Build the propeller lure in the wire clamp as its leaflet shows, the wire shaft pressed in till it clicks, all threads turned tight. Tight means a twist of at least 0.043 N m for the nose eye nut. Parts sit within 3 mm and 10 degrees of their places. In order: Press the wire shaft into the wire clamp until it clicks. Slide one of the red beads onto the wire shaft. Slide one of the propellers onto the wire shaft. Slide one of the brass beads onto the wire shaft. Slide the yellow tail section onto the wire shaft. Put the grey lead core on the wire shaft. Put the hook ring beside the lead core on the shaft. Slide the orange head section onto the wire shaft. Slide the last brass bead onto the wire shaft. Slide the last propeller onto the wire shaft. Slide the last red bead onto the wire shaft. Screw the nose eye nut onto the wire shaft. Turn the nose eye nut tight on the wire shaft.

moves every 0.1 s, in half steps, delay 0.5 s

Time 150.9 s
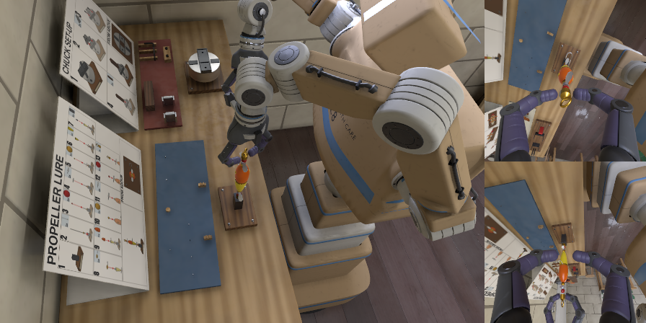C557 R514681411499587450600499496020t500482630i500519631e519627499 L512671363500600499583500555021t500519630i500481631e565590332

L504496498498392499500
L504498498500390500500
L504498498499392502500e488510499
L504498498500392500500e497504505
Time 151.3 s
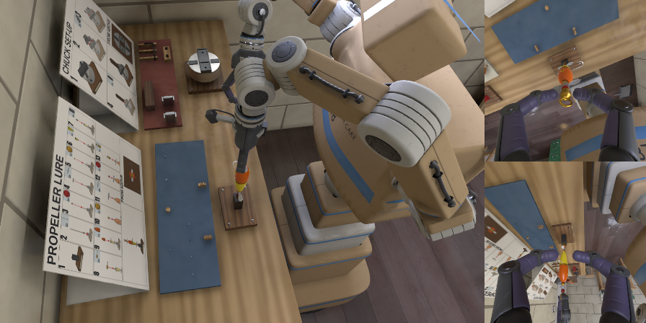C557 R514681411499587450600499496020t500482630i500519631e519627500 L512671363501600500518500598021t500519630i500481631e560593328

L504498498500392500500e498502506
L504498498500390500500e497502505
L504496498500390500500e497502505
L504498498500390500500e498502503
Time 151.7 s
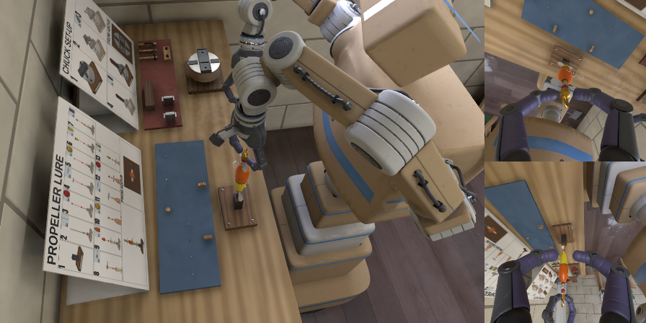C557 R514681411499587450600499496020t500482630i500519631e519627500 L512670363501600501432500574021t500519630i500481631e556596326

L503498500500394500500e497502505
L503498500500392500500e497502505
L503498500500392500500e499500504
L504498498500390500500e499500504
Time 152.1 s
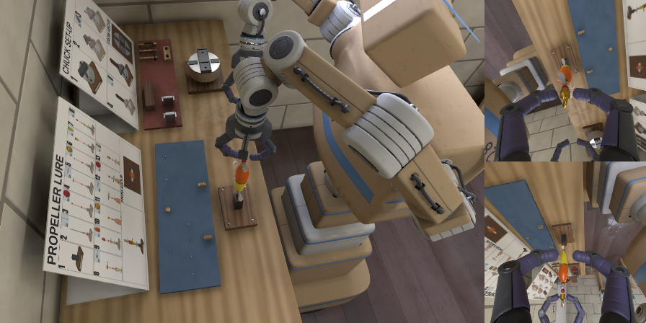C557 R514681411499587450600499496020t500482630i500519631e519627500 L512670363500600501400500502021t500519630i500481631e556596326

L504496498500398500500e500502503
L504498498500436500500
hold
L503498500502496501500
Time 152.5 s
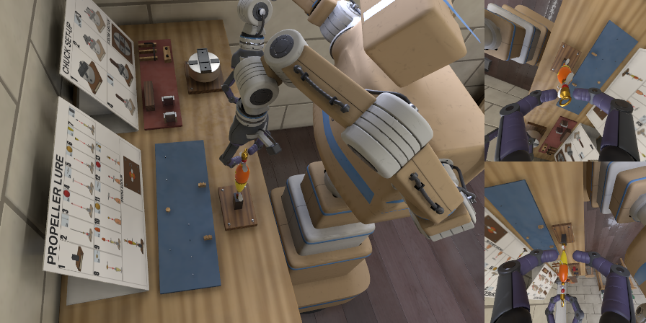C557 R514681411499587450600499496020t500482630i500519631e519627500 L512670363499600500431500428021t500519630i500481631e556596326

hold
hold
hold
L502498497
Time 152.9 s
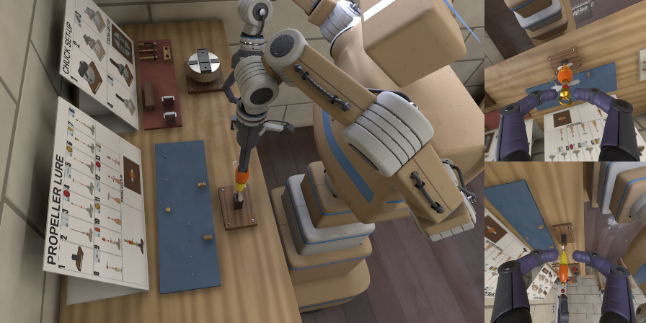C557 R514681411499587450600499496020t500482630i500519631e519627500 L512670363500600500488500401021t500519630i500481631e556596327

Lt500494500i500505500
L504498498
Li500505500
Lt500502500i500505500
Lt500501499i500501499
Lt500499498i500504497
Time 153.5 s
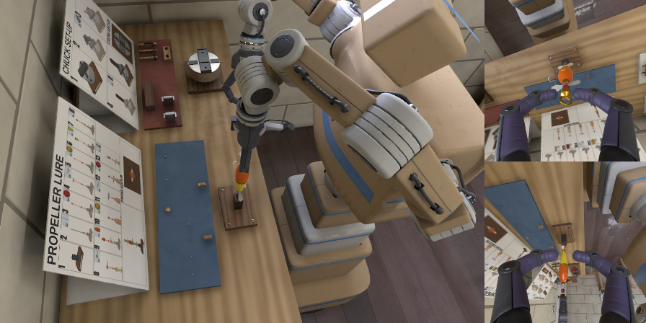C557 R514681411499587450600499496020t500482630i500519631e519627500 L512670364499600500493500400021t500519630i500481631e556596326

Lt500495497i500506496
Li500507496
L504498498500524500500t500495498i500507497
L504498498500566500500
L504496498500596500500i500507497e519484511
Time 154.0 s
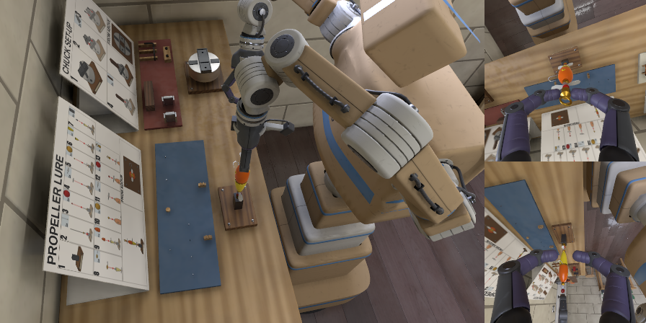C557 R514681411499587450600499496020t500482630i500519631e519627500 L512670364499600500493500400013t500516630i500486631e556596326

L502496497500606500500
L502498497500604500500
L502498497502608501500
L504496498502606501500
L504496498500604500500
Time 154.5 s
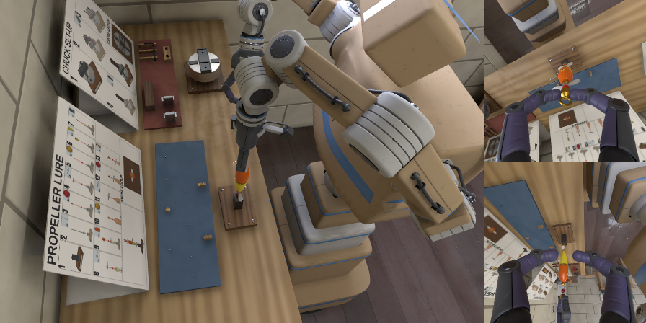C557 R514681411499587450600499496020t500482630i500519631e519627500 L512670364500600500471500404010t500514629i500487630e557596326

L504498498500606500500
L504498498502606501500e502498504
L502498497502606501500e496504499
L502498497500606500500e496504502
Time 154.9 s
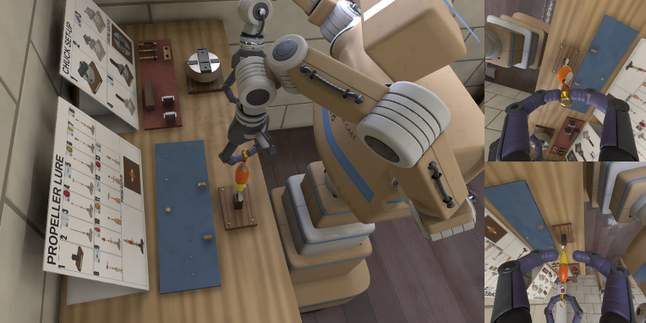C557 R514681411499587450600499496020t500482630i500519631e519627500 L512670363500600500416500445010t500514629i500487630e561592328

L504496498500604500500e495502504
L502496497502604501500
L501498498502606501500e498502503
L503498500500606500500e495506504
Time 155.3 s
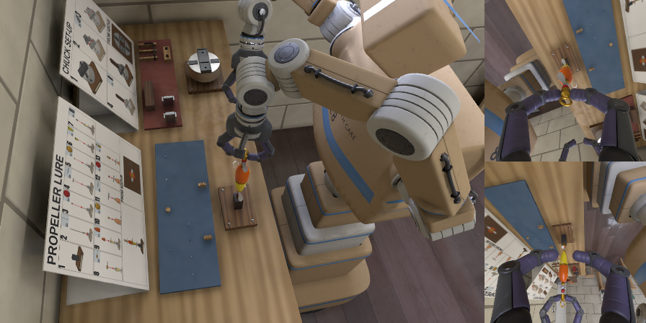C557 R514681411499587450600499496020t500482630i500519631e519627500 L512670363501600500405500531010t500514629i500488630e563590330

L503498500500606500500e495506504
L502498497500608500500e496504502
L502496497500608500500e496502502
L503498500500608500500
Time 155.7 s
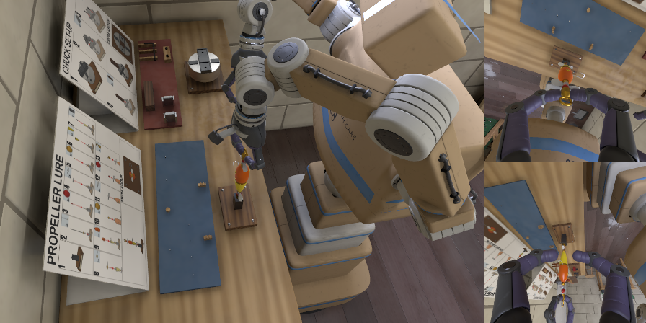C557 R514681411499587450600499496020t500482630i500519631e519627499 L512670363501600500454500589010t500514629i500488630e563590330

L503498500502606501500
L504496498502608501500
L504498498500582500500t500497499i500504498
L504498498500542500500t500500501i500501500
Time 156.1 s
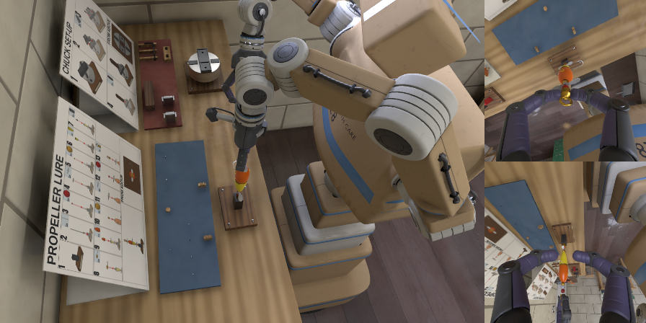C557 R514681411499587450600499496020t500482630i500519631e519627499 L512670363501600500522500598010t500514629i500488630e563591330

Lt500502500i500498500
Lt500505500i500496500
Li500496500
Li500497500
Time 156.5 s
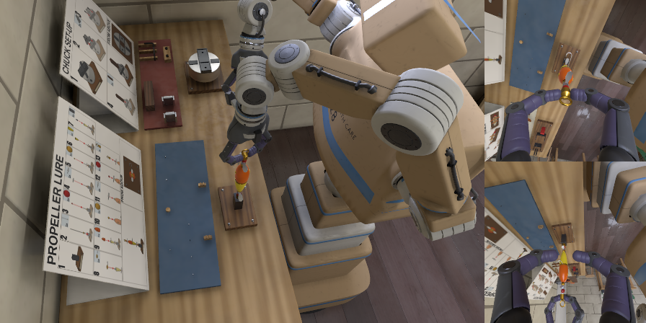C557 R514681411499587450600499496020t500482630i500519631e519627500 L512670363500600500590500544010t500514629i500488630e565589332

Li500498500
Li500498500
hold
hold
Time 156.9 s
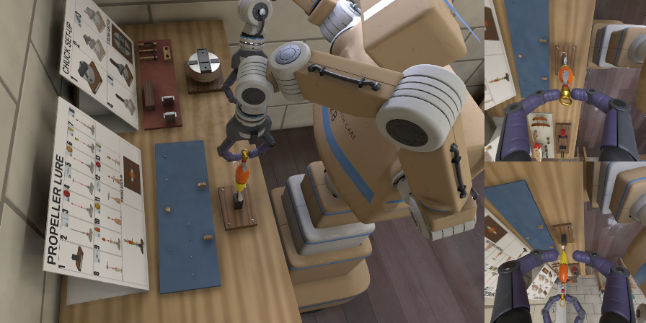C557 R514681411499587450600499496020t500482630i500519631e519627500 L512670363500600499596500527015t500517630i500485630e566589333

hold
L501496498
L501496498500476500500
L503498500500432500500
L504498498500402500500
L504498498500392500500
L504498498500392500500
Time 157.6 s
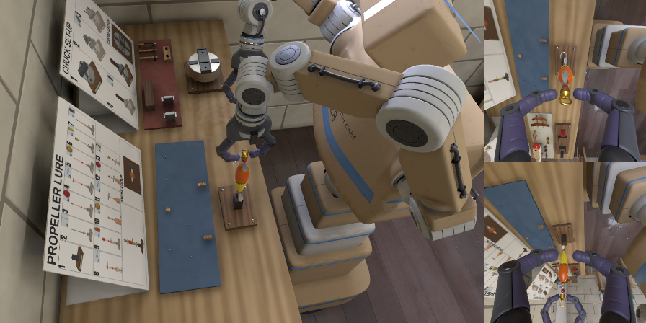C557 R514681411499587450600499496020t500482630i500519631e519627500 L512670363500600499596500527022t500520630i500481631e566589332

L503498500500392500500
L503498500500392500500e473520493
L504498498500392500500
L502498497497390500500
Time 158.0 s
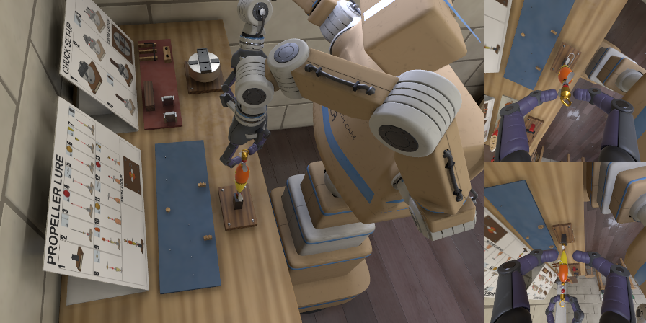C557 R514681411499587450600499496020t500482630i500519631e519627500 L512670363501600500569500573022t500520630i500481631e564590331

L504498498498392499500
L504498501500390500500e486514500
L504498498500390500500e493508500
L504498498500392500500e496504502
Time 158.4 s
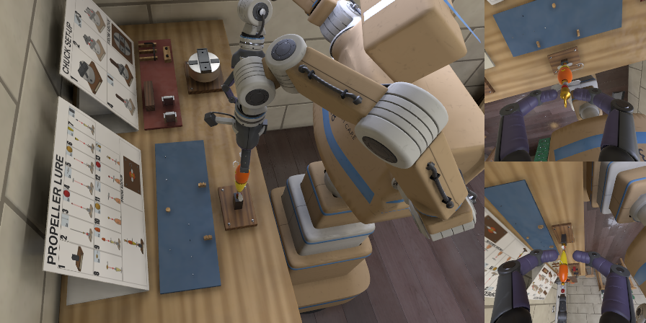C557 R514681411499587450600499496020t500482630i500519631e519627500 L512670363501600501505499600022t500520630i500481631e560593328

L504498498500392500500e498500503
L504500498500392500500e498500503
L504498498500390500500e497502505
L504498498500392500500e497504505
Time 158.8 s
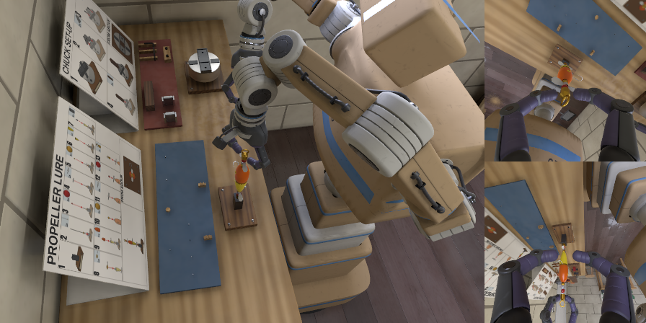C557 R514681411499587450600499496020t500482630i500519631e519627500 L512670363500600501423500564022t500520630i500481631e556596327

L503498500500392500500e498502506
L503498500500392500500e498500506
L504498498500390500500e499500504
L504500498500390500500e499502504
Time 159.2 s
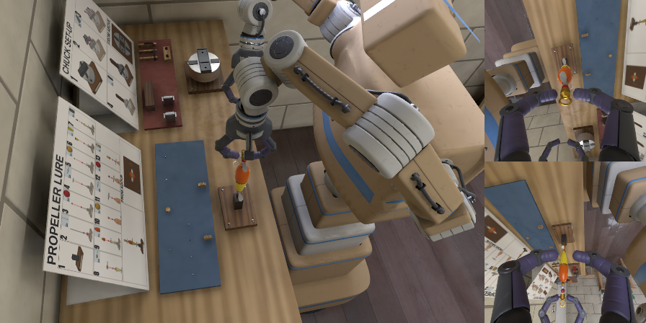C557 R514681411499587450600499496020t500482630i500519631e519627500 L512670363500600501401500488022t500520630i500481631e556596326

L502498497500388500500e498502503
L501498498500414500500
L503498500500460500500
hold
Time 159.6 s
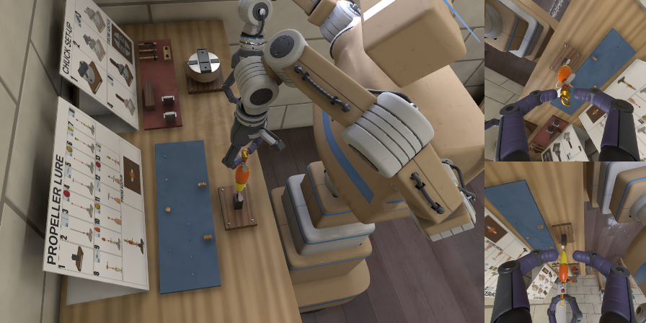C557 R514681411499587450600499496020t500482630i500519631e519627500 L512670363499600500440500420022t500520630i500481631e556596326

hold
Lt500494500i500505500
hold
Li500505500
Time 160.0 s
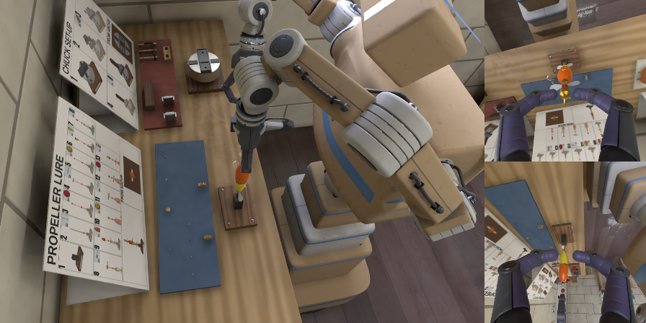C557 R514681411499587450600499496020t500482630i500519631e519627500 L512670363500600500505500400022t500520630i500481631e556596327

Lt500500501i500505500
L504498498t500502500i500501500
Lt500499498i500504497
Lt500496497i500506496
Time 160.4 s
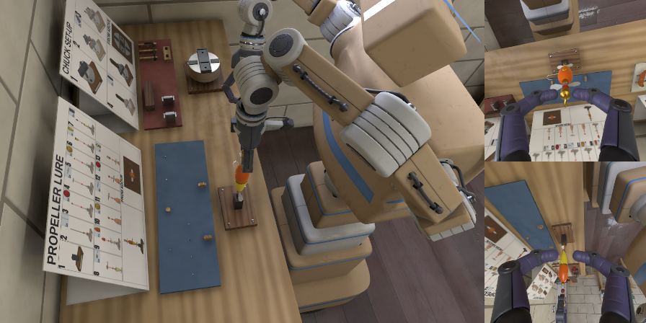C557 R514681411499587450600499496020t500482630i500519631e519627500 L512670363500600500506500400017t500516630i500483631e556597327

Li500507496
L502498497502506501500t500496498i500508496
L504498498502544501500e512490504
L504498498500586500500
L504496498500608500500t500496499
L502496497500614500500
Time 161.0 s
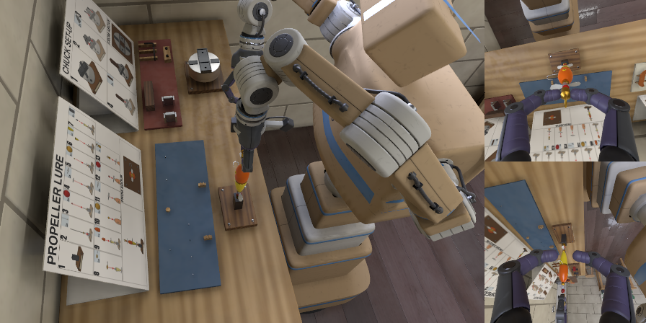C557 R514681411499587450600499496020t500482630i500519631e519627500 L512670363500600500506500400011t500515629i500487630e556597327

L502498497500610500500t500496498
L504498498502612501500
L504498498502612501500
L504496498500612500500
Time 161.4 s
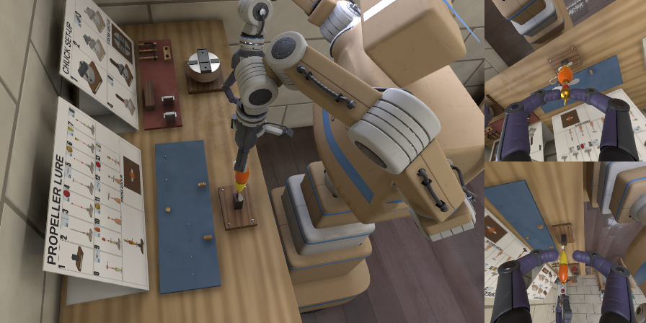C557 R514681411499587450600499496020t500482630i500519631e519627499 L512670363500600500464500407010t500514629i500487630e558595327

L503496500500610500500e503498510
L503498500502610501500e496502502
L502498497502612501500e497502500
L504498498500610500500e498502503
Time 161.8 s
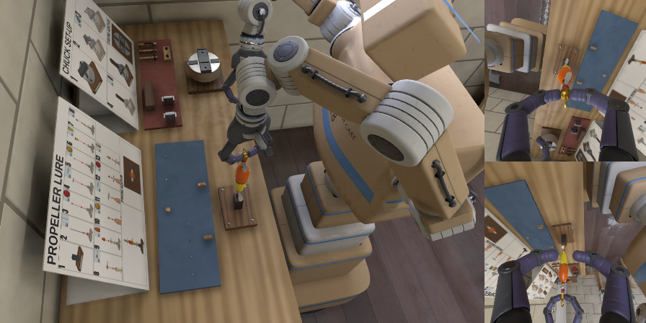C557 R514681411499587450600499496020t500482630i500519631e519627499 L512670363500600501407500464010t500514629i500487630e561592328

L503498500500610500500e497502505
L504498498500608500500e498502503
L504496498500610500500e496504502
L504498498500610500500e496504502
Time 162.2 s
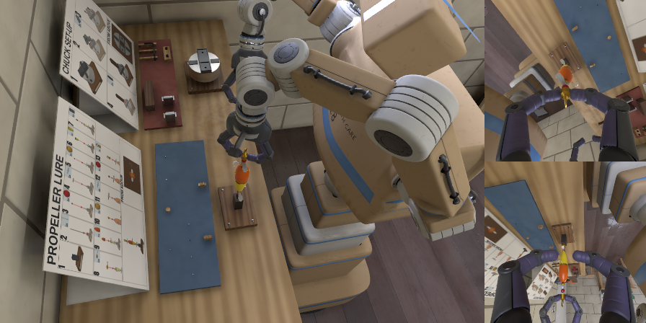C557 R514681411499587450600499496020t500482630i500519631e519627500 L512670363500600501410500544010t500514629i500487630e563591330

L503498500502610501500e498502503
L504496498502612501500e498502503
L504496498500610500500
L504498498500610500500
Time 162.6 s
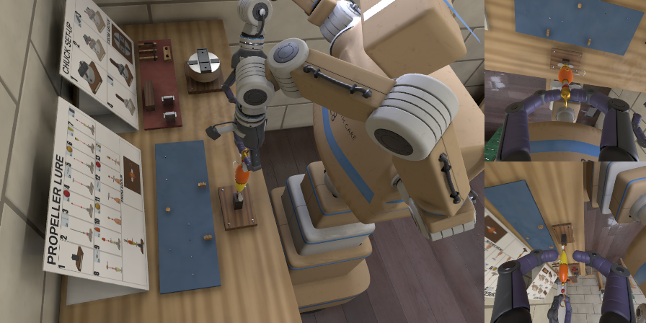C557 R514681411499587450600499496020t500482630i500519631e519627500 L512670363501600500471500596010t500514629i500487630e563591330

L504498498500610500500
L504498498500602500500t500497499i500506498
L504496498500564500500t500499499i500502499
L504498498500522500500t500501500i500499500
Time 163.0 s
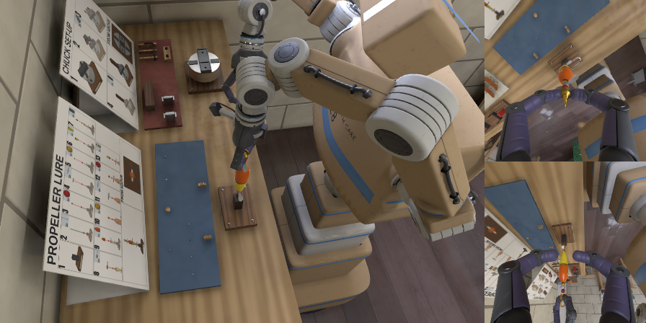C557 R514681411499587450600499496020t500482630i500519631e519627500 L512670363500600500541500591010t500514629i500487630e563591330

Lt500504500i500497500
Lt500505500i500496499
Lt500503500
hold
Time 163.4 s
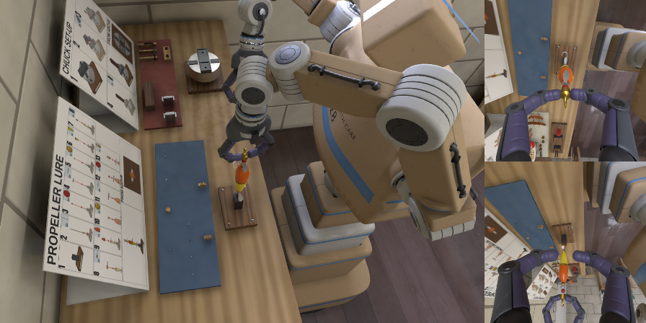C557 R514681411499587450600499496020t500482630i500519631e519627500 L512670363500600499596500527010t500514629i500487630e567589333

Li500499500
Lt500501501i500499501
hold
L504496498502492501500
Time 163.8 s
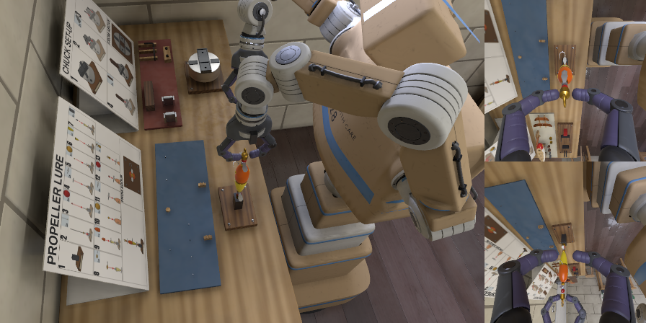C557 R514681411499587450600499496020t500482630i500519631e519627499 L512670363500600499597500523018t500519629i500483630e567589333

L504496498502456501500
L501498498500414500500
L501498498500396500500
L503498500500394500500
L504498498500390500500
L504498498500388500500
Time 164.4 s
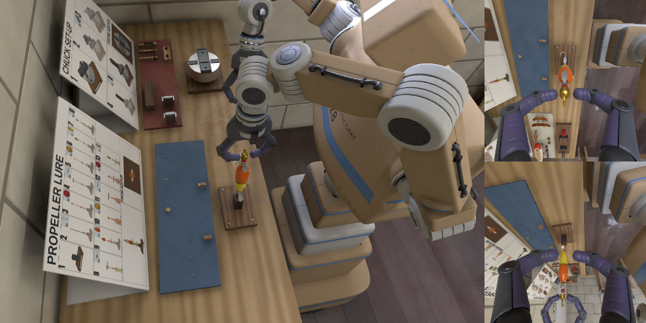C557 R514681411499587450600499496020t500482630i500519631e519627499 L512670363500600499595500530021t500520630i500482630e567589333

L503498500500390500500
L503498500500392500500
L504498498500390500500
L504498498500390500500
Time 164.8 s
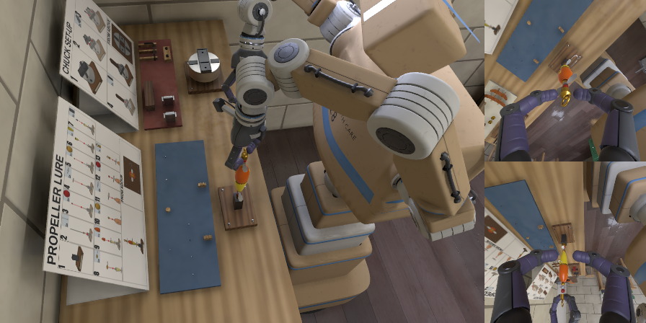C557 R514681411499587450600499496020t500482630i500519631e519627499 L512670363501600500549500587021t500520630i500482630e564590331

L504498498498390499500
L504498498498392499500e485512504
L503498500500390500500e493506503
L504498498500390500500e498500503
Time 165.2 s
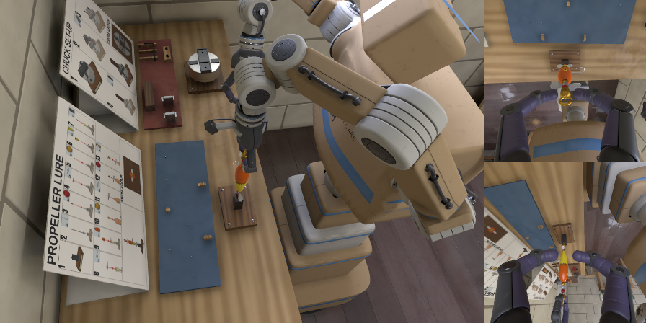C557 R514681411499587450600499496020t500482630i500519631e519627500 L512670363501600501469500595021t500520630i500482631e560593328

L504498498500392500500e499500504
L504498498500392500500e497502505
L503498500500390500500e497504505
L503498500500392500500e498502506
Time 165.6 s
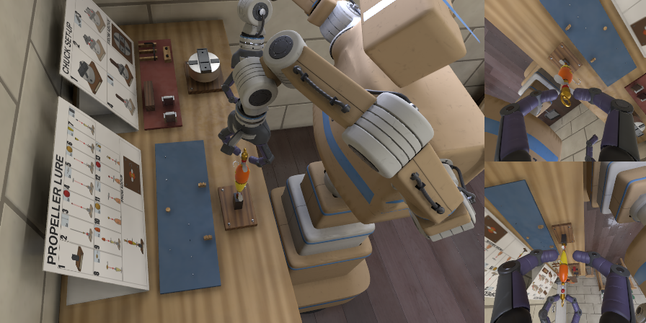C557 R514681411499587450600499496020t500482630i500519631e519627500 L512670363500600501409500542021t500520630i500482631e556596326

L504498498500392500500e498500506
L504498498500390500500e498502503
L502498497500392500500e497502505
L501500498500398500500e498500506
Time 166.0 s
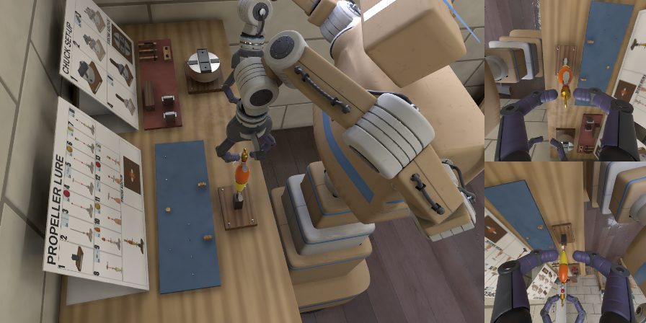C557 R514681411499587450600499496020t500482630i500519631e519627500 L512670363500600501407500463021t500520630i500482631e556596326

L503498500500436500500
L504498498500478500500
hold
hold
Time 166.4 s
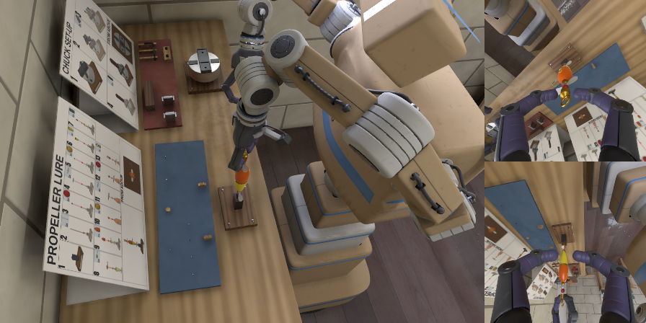C557 R514681411499587450600499496020t500482630i500519631e519627500 L512670363499600500454500411021t500520630i500482631e556596326

hold
hold
Lt500494500i500505500
hold
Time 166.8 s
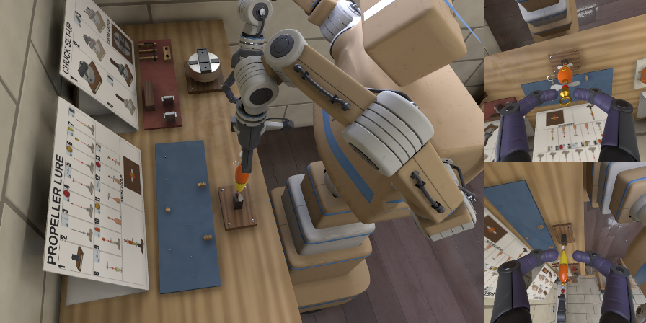C557 R514681411499587450600499496020t500482630i500519631e519627500 L512670363500600500501500400021t500520630i500482631e556596327

Li500505500
Lt500497500i500505500
Lt500501499i500502499
Lt500499498i500505497
L504498498t500497497i500507495
hold
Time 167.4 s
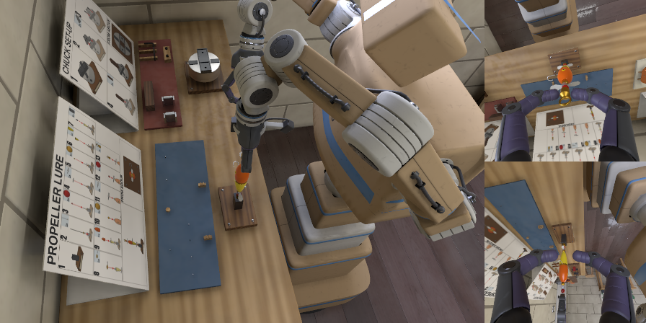C557 R514681411499587450600499496020t500482630i500519631e519627500 L512670363500600500501500400014t500515630i500485631e556596327

L504496498502524501500t500495498i500508497
L504496498502568501500
L502496497500600500500
L504498498500608500500i500508496e520486514
L504498498500608500500
L504496498500610500500
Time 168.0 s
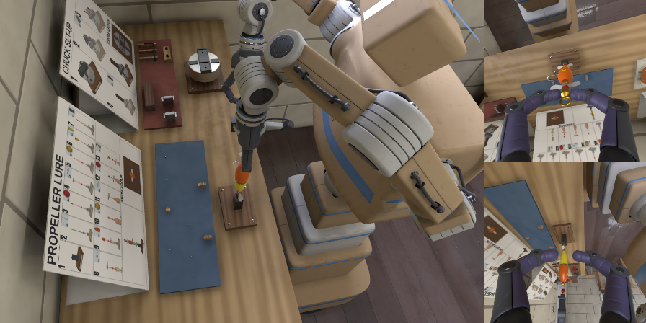C557 R514681411499587450600499496020t500482630i500519631e519627500 L512670363500600500501500400011t500514629i500487630e556596327

L501498498500612500500
L501498498502610501500
L504496498502612501500e505496503
L504498498502608501500
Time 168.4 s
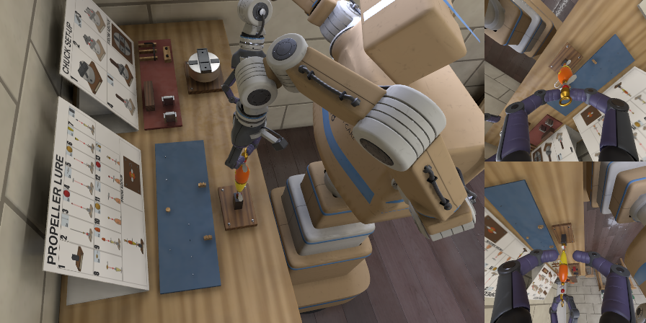C557 R514681411499587450600499496020t500482630i500519631e519627499 L512670363500600500434500425010t500514629i500487630e559593327

L501498498500610500500e497502505
L503496500500608500500e493504503
L503498500500612500500e494504501
L504498498502610501500e496504502
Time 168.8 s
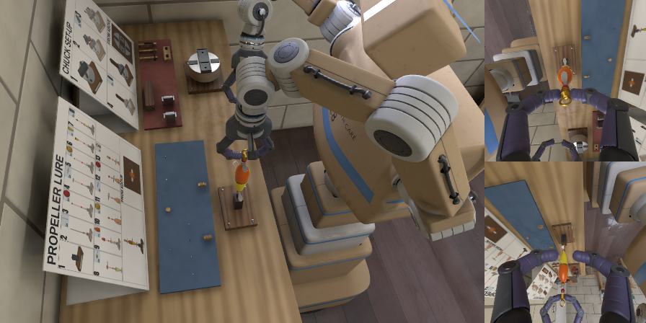C557 R514681411499587450600499496020t500482630i500519631e519627499 L512670363500600500400500499010t500514630i500487630e563591330

L503498500500612500500e496504502
L503498500500610500500
L503498500500608500500e498502503
L504496498500612500500
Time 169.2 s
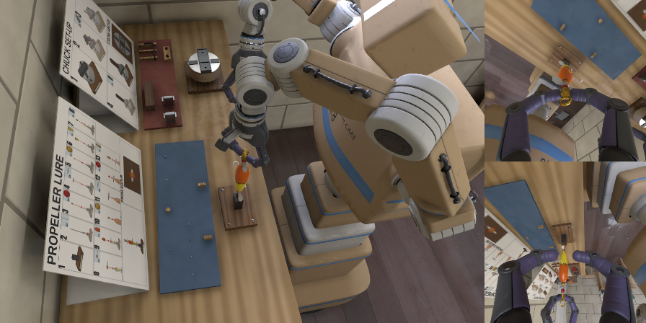C557 R514681411499587450600499496020t500482630i500519631e519627500 L512670363501600500424500565010t500514630i500487630e563591330

L504498498500612500500e499502502
L506498499500610500500
L504498498500612500500
L504496498500612500500
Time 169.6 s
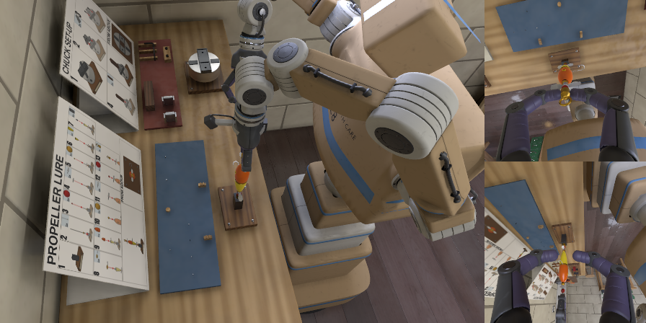C557 R514681411499587450600499496020t500482630i500519631e519627500 L512670363501600500496500600010t500514630i500487630e563590331

L504496498501584498500t500498499i500504498
L504498498503542500500t500500499i500501500
Lt500502500i500498500
Lt500504500i500496500
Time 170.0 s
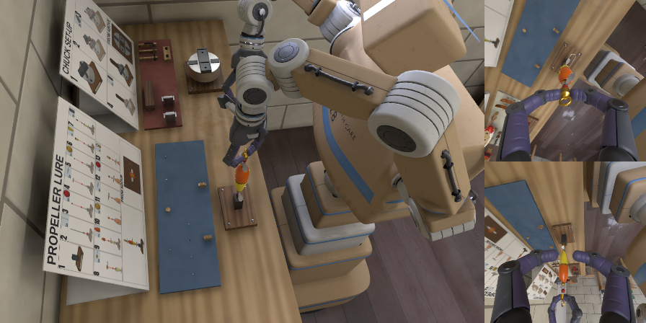C557 R514681411499587450600499496020t500482630i500519631e519627500 L512670363500600499578500563010t500514629i500487630e564590331

Lt500505500i500496499
Lt500503500i500497500
Li500498500
hold
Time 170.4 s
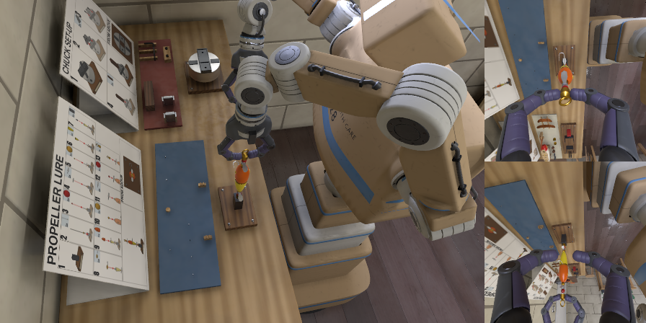C557 R514681411499587450600499496020t500482630i500519631e519627500 L512670363500600500598500518011t500514629i500486631e567589333

Li500499500
hold
L503496500500476500500
L503496500500432500500
L504498498500404500500
